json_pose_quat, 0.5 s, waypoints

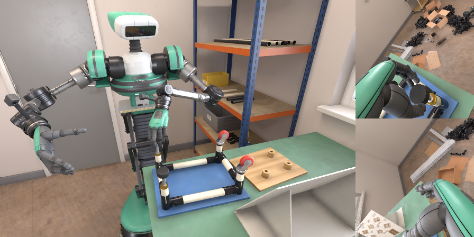R 594 -240 1194, 26 96 -13, 84 -29 -46, 96, tips 15 -12 123, 21 106 124, 4 106 125, -13 107 122, -28 104 102. L 403 13 1051, 0 -2 -100, -87 50 -1, 41, tips 14 -18 124, 24 -74 126, 7 -74 125, -10 -40 66, -21 -39 60. Base. Camera 1095 -72 1477, -87 23 -42, 28 96 -4
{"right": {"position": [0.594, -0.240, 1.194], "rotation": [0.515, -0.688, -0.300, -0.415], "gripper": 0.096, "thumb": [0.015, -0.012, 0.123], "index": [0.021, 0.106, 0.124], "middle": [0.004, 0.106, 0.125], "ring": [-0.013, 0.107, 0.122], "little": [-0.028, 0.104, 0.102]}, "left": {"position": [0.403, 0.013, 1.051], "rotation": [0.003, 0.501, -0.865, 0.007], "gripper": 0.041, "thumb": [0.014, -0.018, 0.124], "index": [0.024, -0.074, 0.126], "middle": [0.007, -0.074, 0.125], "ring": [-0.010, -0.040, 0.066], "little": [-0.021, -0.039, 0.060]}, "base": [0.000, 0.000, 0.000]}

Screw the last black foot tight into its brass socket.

{"right": {"position": [0.594, -0.239, 1.194]}, "left": {"position": [0.403, 0.014, 1.051], "rotation": [0.002, 0.496, -0.868, 0.003], "gripper": 0.018, "thumb": [0.019, -0.060, 0.109], "index": [0.022, -0.055, 0.120], "middle": [0.006, -0.057, 0.119], "ring": [-0.010, -0.040, 0.062], "little": [-0.020, -0.040, 0.055]}}
